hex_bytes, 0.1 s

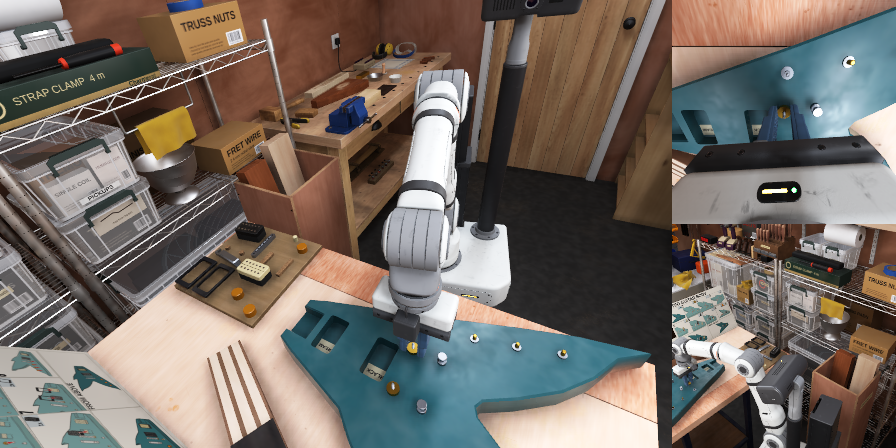R 60 499 307, 0 100 -1, 88 0 -47, 18. Base. Camera 561, -8 61 79, 99 13 0

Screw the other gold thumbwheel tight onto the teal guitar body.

8017FF8007F17F1ABADD8800800800
